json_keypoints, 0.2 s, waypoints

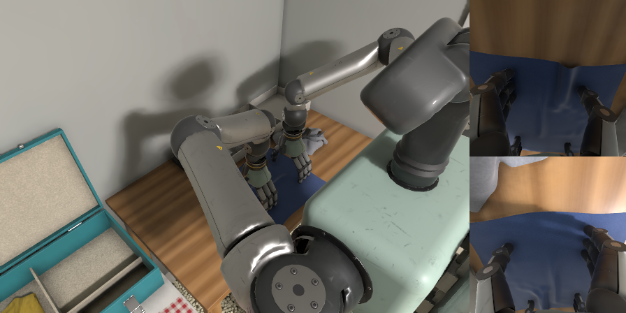R 475 -310 17, 0 -1 -100, -100 -2 0, 116, tips 0 -68 145, 23 65 147, 0 66 147, -23 65 146. L 469 -127 18, 0 1 -100, 100 3 0, 104, tips 0 60 147, 23 -62 148, 0 -62 148, -23 -63 148. Base. Camera -14 406 886, 53 -49 -69, -70 -72 -3
{"right": {"points": [475.0, -309.1, 136.7, 542.4, -308.4, 16.4, 406.7, -311.6, 17.0], "thumb": [0.0, -67.8, 145.2], "index": [23.0, 64.9, 146.7], "middle": [0.0, 65.6, 146.8], "ring": [-23.0, 65.2, 146.5]}, "left": {"points": [468.7, -127.8, 138.5, 531.2, -125.4, 18.7, 406.9, -128.6, 18.3], "thumb": [0.0, 60.3, 147.2], "index": [23.0, -61.7, 148.1], "middle": [0.0, -61.8, 148.1], "ring": [-23.0, -62.6, 148.0]}, "base": [0.0, 0.0, 0.000]}

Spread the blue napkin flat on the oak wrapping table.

{"right": {"points": [474.6, -310.1, 135.3, 527.7, -309.4, 15.1, 420.6, -310.9, 15.5], "thumb": [0.0, -57.6, 147.3], "index": [23.0, 60.2, 147.9], "middle": [0.0, 60.0, 147.7], "ring": [-23.0, 60.2, 147.6]}, "left": {"points": [469.1, -127.5, 134.8, 529.4, -125.3, 14.6, 408.0, -128.4, 15.1], "thumb": [0.0, 59.7, 145.9], "index": [23.0, -60.8, 147.2], "middle": [0.0, -60.2, 146.9], "ring": [-23.0, -61.1, 146.8]}, "base": [0.1, 0.1, 0.000]}
